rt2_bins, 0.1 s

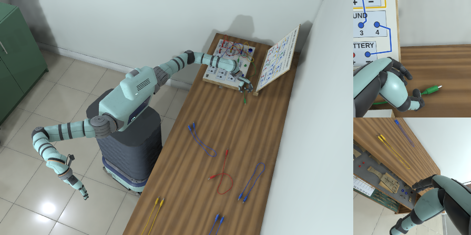R 244 -550 192, -1 -15 -99, 100 -1 -1, 81, tips 13 -10 103, 18 89 104, 3 90 105. L 544 581 39, 39 -55 -74, -82 -57 0, 14, tips 14 -21 91, 14 -58 91, 6 -37 62. Base. Camera 973 -720 1621, -35 46 -82, 80 60 -1

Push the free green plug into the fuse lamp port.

0 128 128 128 128 128 128 0 128 128 128 128 128 128 128 128 128 130 124 125 128 128 131 210 128 129 129 128 128 128 128 128 128 128 128 128
